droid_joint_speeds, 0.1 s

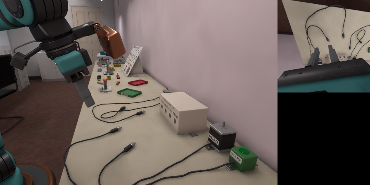R joints 48 1 86 18 87 -61, 536 -418 229, 29 13 -95, -24 97 6, 30. Camera 544 -815 369, 29 90 -32, 95 -31 -1

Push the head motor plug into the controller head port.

[0.02, 0.02, 0.42, 0.50, -0.43, -0.63, 0.72]
